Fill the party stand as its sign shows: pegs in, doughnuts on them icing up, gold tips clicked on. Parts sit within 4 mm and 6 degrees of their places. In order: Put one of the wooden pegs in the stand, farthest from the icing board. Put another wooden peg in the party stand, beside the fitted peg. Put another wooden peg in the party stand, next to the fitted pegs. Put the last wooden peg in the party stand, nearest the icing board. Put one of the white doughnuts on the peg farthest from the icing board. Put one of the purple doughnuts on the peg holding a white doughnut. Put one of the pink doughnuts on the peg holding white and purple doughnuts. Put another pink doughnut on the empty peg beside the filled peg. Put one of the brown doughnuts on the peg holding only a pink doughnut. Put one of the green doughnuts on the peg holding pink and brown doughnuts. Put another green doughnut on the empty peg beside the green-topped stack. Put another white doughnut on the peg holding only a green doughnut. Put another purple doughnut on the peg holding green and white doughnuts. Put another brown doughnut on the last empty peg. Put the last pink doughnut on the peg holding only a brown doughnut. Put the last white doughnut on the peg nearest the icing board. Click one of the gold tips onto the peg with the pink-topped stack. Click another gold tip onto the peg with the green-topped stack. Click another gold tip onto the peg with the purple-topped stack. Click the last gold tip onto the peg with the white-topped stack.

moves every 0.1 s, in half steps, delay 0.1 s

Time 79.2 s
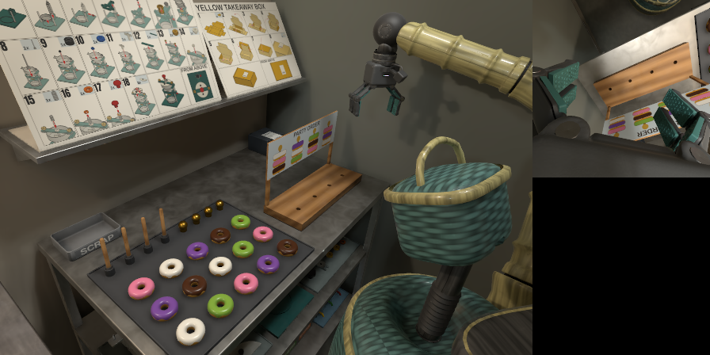C530 R584580498500600500402500482112e674557427

hold
B496500505
B484500516
B470499531
R496496492 B458498545
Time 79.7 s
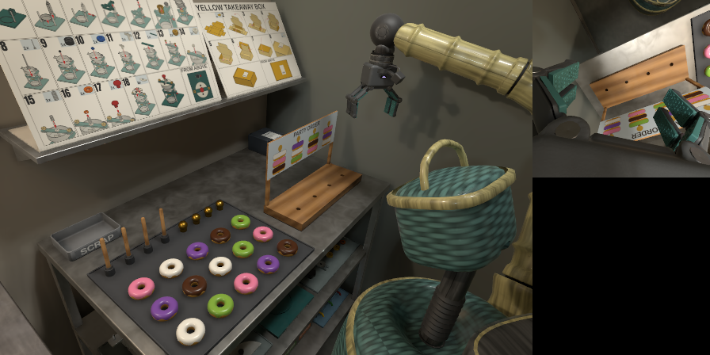C530 R580580494500600500402500479112e673557426

B449497554
R498500499 B444497559
B445497557
B449497553
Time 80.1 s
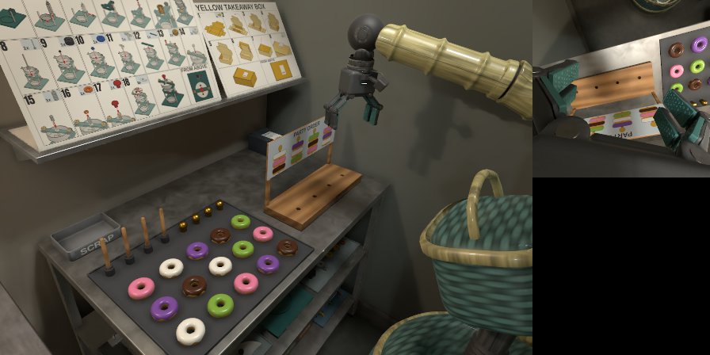C530 R559580469500600501407500463112e663557418

B456498544
B468499530
B483500516
R501502506
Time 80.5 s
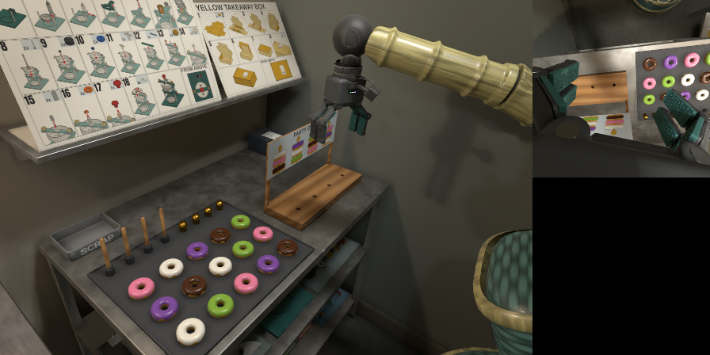C530 R548580449500600501412501452112e656557411

R502502504
hold
hold
hold
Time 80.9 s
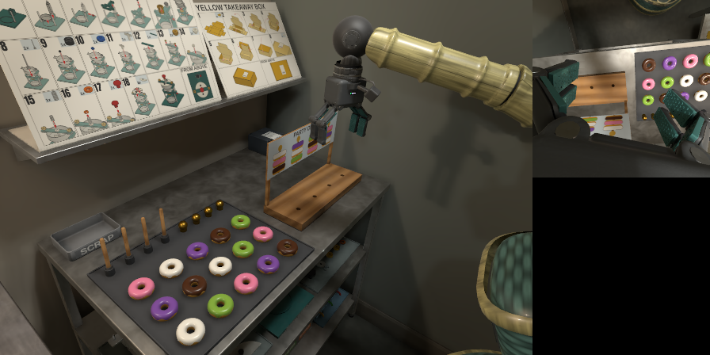C530 R548580449500600501413500452112e656557410

hold
hold
hold
hold
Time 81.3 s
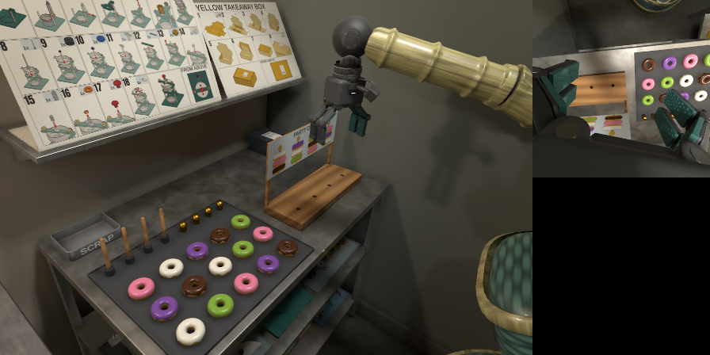C530 R547580449500600501413500451112e656557410

hold
Re503492502
Re506486505
R500502500e506484505
Re506484505
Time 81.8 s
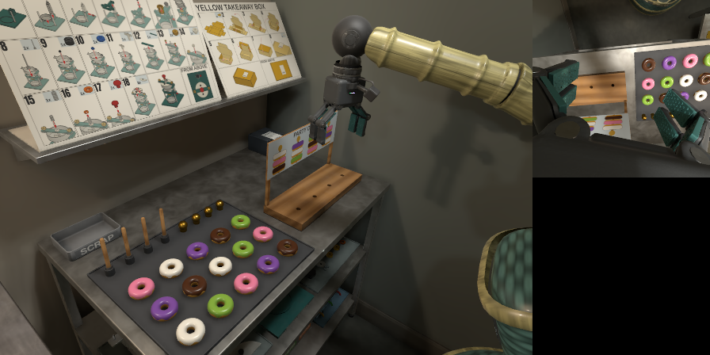C530 R547580449500600501413500451112e657554411

Re508482506
Re508480506
Re508476506
Re510474507
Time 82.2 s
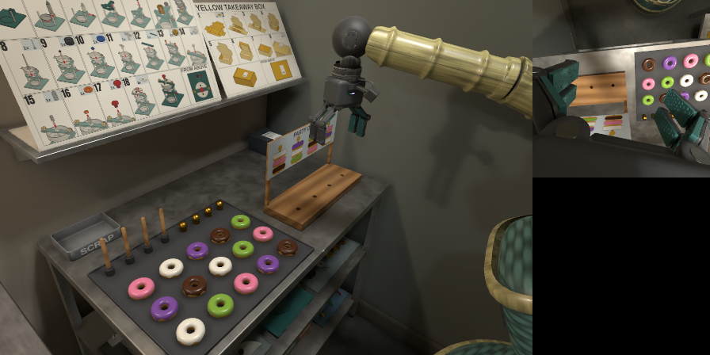C530 R547580449500600501413500451112e658550412

R500500497e510472507
Re509470509
Re509468509
Re509468509
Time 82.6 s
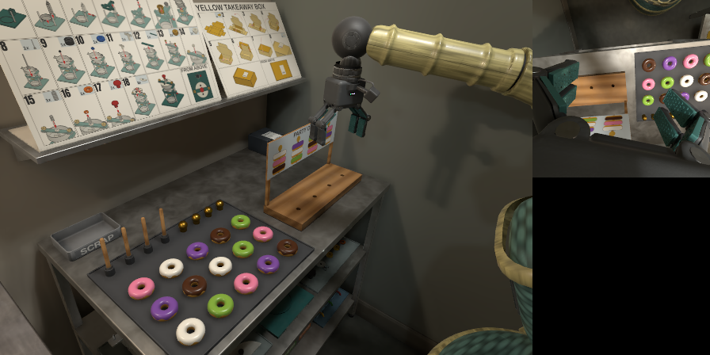C530 R547580449500600501413500451112e660545413

Re509468509
Re507468510
Re507468510
Re506468509
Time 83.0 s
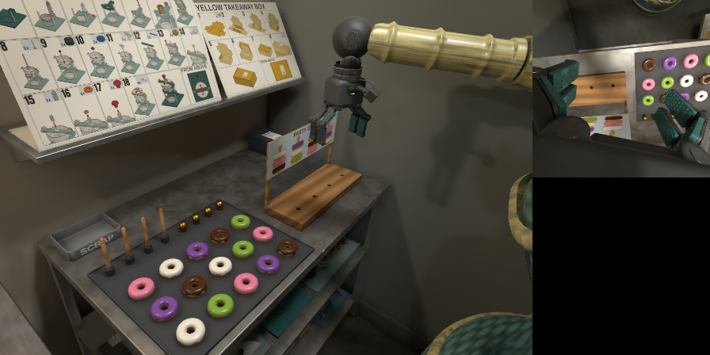C530 R548580449500600501413500451112e662538415

Re506468509
Re506468509
Re506468509
Re506468509
